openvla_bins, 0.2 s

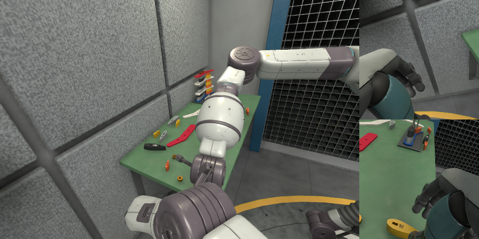R 108 251 657, -13 76 64, 65 -42 63, 34, tips 21 31 153, 34 85 155, 9 86 154. L -54 272 413, 13 73 67, 96 9 -28, 45, tips 21 -25 153, 33 -91 154, 9 -90 154. Base. Camera 1422, -8 -87 -49

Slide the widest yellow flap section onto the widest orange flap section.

126 129 132 128 128 128 73 128 128 128 128 128 128 128 128 128 128 128 128 128 128 128 97 128 128 128 128 128 128 128 128 128 128 128 128
